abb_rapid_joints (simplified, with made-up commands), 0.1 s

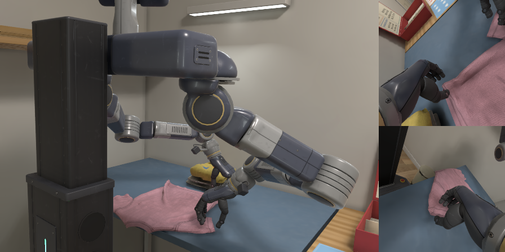R joints 55 60 -110 98 99 -59 -78, 327 -71 25, 1 12 -99, -39 91 10, 36, tips 15 21 124, 21 72 125, 4 72 125, -13 73 122, -27 75 109. L joints 21 62 -79 60 83 -63 -54, 554 36 39, 4 11 -99, -10 99 11, 36, tips 15 -21 124, 21 -72 125, 4 -72 125, -12 -73 122, -28 -75 110. Torso joints 580. Base. Camera -482 -603 484, 78 61 -16, 62 -78 4
T_ROB_R: MoveAbsJ [55.1,60.1,-110.0,98.4,98.7,-58.6,-78.4], v10, fine, tool0;
T_ROB_R: g_MoveTo 36.0;
T_ROB_R: Set_thumb [14.8,21.0,124.1];
T_ROB_R: Set_index [21.1,72.4,125.1];
T_ROB_R: Set_middle [4.0,71.7,124.9];
T_ROB_R: Set_ring [-12.6,73.3,121.9];
T_ROB_R: Set_little [-27.2,75.2,109.4];
T_ROB_L: MoveAbsJ [20.9,62.0,-78.8,59.7,83.3,-62.8,-54.5], v10, fine, tool0;
T_ROB_L: g_MoveTo 35.8;
T_ROB_L: Set_thumb [14.9,-21.4,124.4];
T_ROB_L: Set_index [21.4,-72.3,125.4];
T_ROB_L: Set_middle [4.1,-72.2,125.4];
T_ROB_L: Set_ring [-12.3,-72.8,121.7];
T_ROB_L: Set_little [-28.0,-74.6,109.5];
Set_torso [579.7];
Set_base [0.0,0.0,0.0];

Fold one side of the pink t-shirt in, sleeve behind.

T_ROB_R: MoveAbsJ [55.3,59.8,-110.2,98.1,98.7,-58.6,-78.9], v20, fine, tool0;
T_ROB_R: g_MoveTo 35.8;
T_ROB_R: Set_thumb [14.6,21.0,124.2];
T_ROB_R: Set_index [20.8,72.3,124.7];
T_ROB_R: Set_middle [4.0,71.9,124.9];
T_ROB_R: Set_ring [-12.7,73.2,121.9];
T_ROB_R: Set_little [-27.2,75.1,109.4];
T_ROB_L: MoveAbsJ [20.7,61.2,-78.8,58.7,83.1,-62.2,-55.4], v50, fine, tool0;
T_ROB_L: g_MoveTo 36.3;
T_ROB_L: Set_thumb [14.8,-21.5,124.4];
T_ROB_L: Set_index [21.3,-72.3,125.4];
T_ROB_L: Set_middle [4.1,-72.3,125.3];
T_ROB_L: Set_ring [-12.3,-72.9,121.7];
T_ROB_L: Set_little [-28.0,-74.7,109.5];
